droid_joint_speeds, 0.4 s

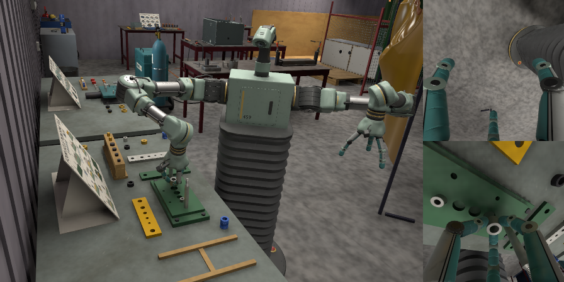R joints 103 56 -119 122 -116 99 3, 358 -308 67, -21 -12 -97, -84 -49 24, 22, tips 0 -19 146, 17 9 146, -17 10 146. L joints 122 86 -98 132 -122 135 -92, 291 403 228, 0 0 -100, 0 -100 0, 142, tips 0 82 147, 71 -41 147, -71 -41 147. Torso joints 380. Base. Camera 1469 -93 753, -91 -6 -41, -10 99 7

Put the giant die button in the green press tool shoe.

[-0.01, 0.00, 0.00, -0.01, 0.00, -0.01, 0.00, 0.94, 0.000, 0.000, 0.000, 0.000, 0.000, 0.000, 0.000, 0.000, 0.000, 0.00, 0.00, 0.00, -0.01, 0.00, 0.00, 0.00, 0.00, 0.000, 0.000, 0.000, 0.000, 0.000, 0.000, 0.000, 0.000, 0.000, 0.000, 0.000, 0.000, 0.000]
